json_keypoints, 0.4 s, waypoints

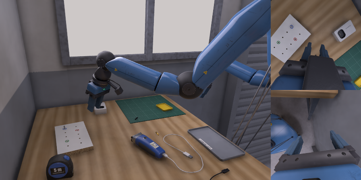R 379 -248 41, 38 11 -92, 81 -52 27, 94. L 651 361 89, 35 1 -94, 2 -100 0, 32. Base. Camera 87 896 432, 52 -79 -33, -83 -55 1
{"right": {"points": [333.4, -261.4, 150.8, 332.7, -218.3, 25.1, 425.3, -277.1, 56.1]}, "left": {"points": [609.4, 360.0, 201.6, 651.8, 335.1, 89.2, 650.7, 386.7, 89.2]}, "base": [0.0, 0.0, 0.000]}

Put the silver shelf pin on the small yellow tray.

{"right": {"points": [333.5, -261.3, 150.6, 332.8, -218.2, 25.0, 425.4, -277.1, 56.0]}, "left": {"points": [645.8, 472.6, 178.3, 702.7, 449.0, 72.2, 700.7, 500.5, 72.2]}, "base": [0.1, 0.0, -0.001]}
